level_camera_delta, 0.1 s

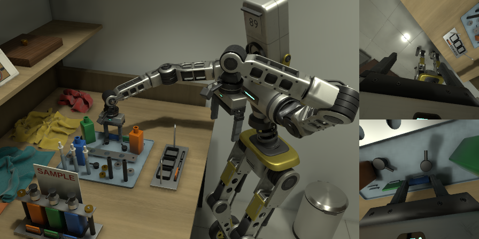R -287 943 1271, 0 100 0, -98 0 20, 57. L 149 534 782, 0 100 0, -40 0 92, 110. Base. Camera 977, 2 55 83, 100 -4 0

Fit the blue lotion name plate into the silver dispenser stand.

R500506500500500500500 L500500500 B500500500
